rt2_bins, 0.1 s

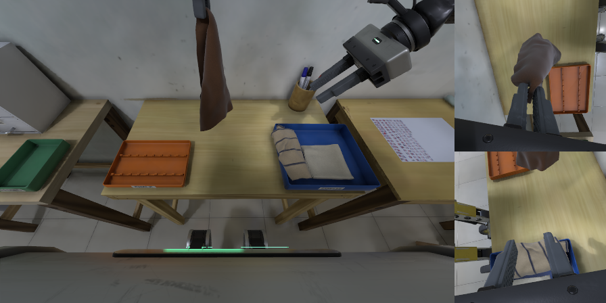R 418 -211 237, 0 64 -77, 100 0 0, 36. L 479 45 364, 9 0 -100, -93 35 -9, 9. Base. Head 0 56. Camera 111 0 446, 56 0 -83, 0 -100 0

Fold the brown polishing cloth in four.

0 128 128 128 128 128 128 171 128 128 128 128 128 128 244 128 128 128 128 128
